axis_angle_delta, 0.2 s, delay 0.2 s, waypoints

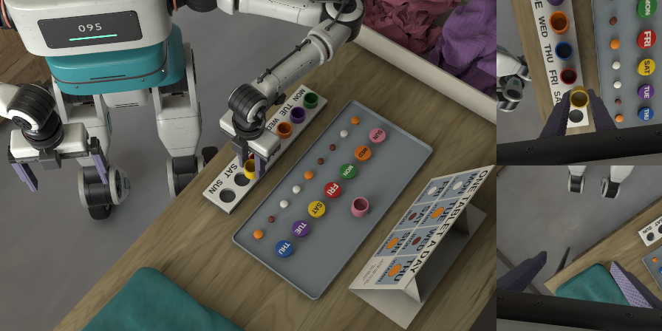R 465 -57 282, 0 0 -100, 0 100 0, 128. L 367 309 77, 0 1 -100, 70 71 1, 36. Base. Camera 1179 257 1562, -48 3 -88, 11 99 -3

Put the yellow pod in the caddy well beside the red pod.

right position: 0.0 0.0 0.0
left position: -0.1 -2.4 -1.4; rotation: -0.25 0.82 -0.51 0.8; gripper: 0.0
base: 0.0 0.0 0.0
